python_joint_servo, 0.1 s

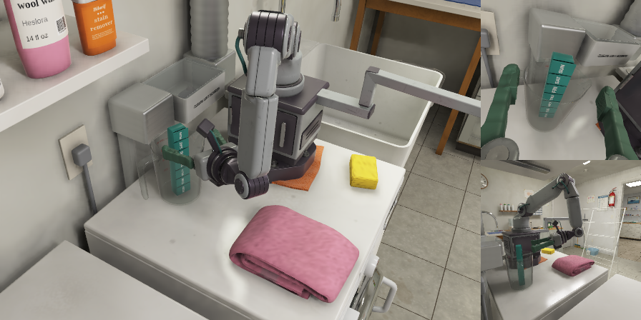R joints -19 62 108 -43 83 -7, 276 -59 182, -43 -87 -24, -90 44 0, 100. Camera 890 386 733, -70 -37 -61, -50 87 4
arm.servo_j([-0.339, 1.082, 1.888, -0.754, 1.457, -0.124])
arm.gripper.move(0.100)

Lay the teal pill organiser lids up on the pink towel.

arm.servo_j([-0.339, 1.095, 1.920, -0.785, 1.442, -0.093])
arm.gripper.move(0.096)
